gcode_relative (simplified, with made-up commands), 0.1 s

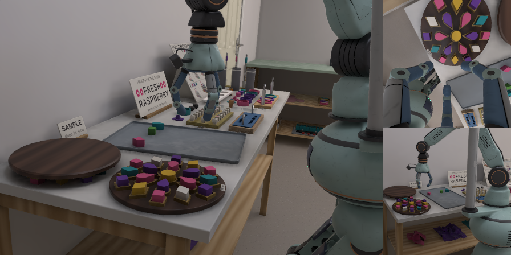R 275 374 176, -1 0 -100, 74 -67 0, 62, tips 0 -39 146, 34 20 147, -34 19 147. Base. Camera -58 1112 365, 41 -87 -27, -89 -44 5

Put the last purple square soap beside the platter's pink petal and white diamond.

M2
